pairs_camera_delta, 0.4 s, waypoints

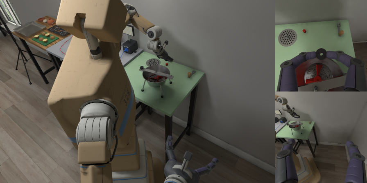R 167 183 619, 46 -32 83, 86 38 -34, 126, tips 0 -74 146, 0 74 147. L 206 -224 1404, 45 25 86, 75 41 -52, 20, tips 0 19 129, 0 -17 130. Base. Camera 1046, -10 -70 -70

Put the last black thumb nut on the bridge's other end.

R: position x=+0 y=+0 z=+0 rotation rx=-0.1 ry=+0.0 rz=+0.0 | L: position x=+15 y=+61 z=-61 rotation rx=+2.0 ry=+14.7 rz=+14.5 grip=-14 thumb thumb_x=+0 thumb_y=-16 thumb_z=-9 index index_x=+0 index_y=+28 index_z=-20 | base forward=+0 left=+0 turn_left=+0.0
